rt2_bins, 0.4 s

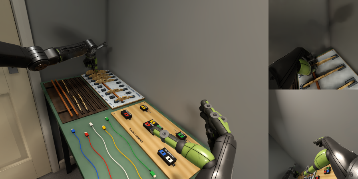R 417 -275 288, 19 98 7, 94 -20 26, 96, tips 15 -12 123, 21 106 124, 4 106 125, -13 107 122, -28 104 102. L 633 554 35, 27 -7 -96, -7 -100 6, 1, tips 15 -38 124, 21 -54 124, 5 -54 123, -10 -40 66, -21 -39 59. Base. Camera 174 -407 484, 57 67 -49, 79 -61 9

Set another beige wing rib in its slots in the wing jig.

0 128 128 128 128 128 128 0 128 128 128 128 128 128 128 128 128 128 128 128 128 128 128 126 128 125 128 122 126 255 128 128 128 128 128 128 128 128 128 128 128 128 128 128 128 128 128 128
